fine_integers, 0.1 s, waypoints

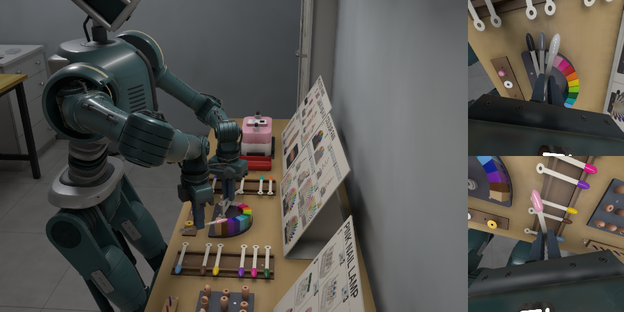R 299 -191 116, 1 -1 -100, 50 -87 1, 8. L 352 50 64, 1 0 -100, 91 -40 1, 8. Base. Camera 486 -1242 781, -8 91 -41, 100 8 -1
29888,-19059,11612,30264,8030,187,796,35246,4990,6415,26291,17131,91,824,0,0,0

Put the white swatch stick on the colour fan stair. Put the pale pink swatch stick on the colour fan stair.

29907,-19070,11568,30295,7848,164,0,35235,5005,3790,26321,17210,144,0,69,54,-3
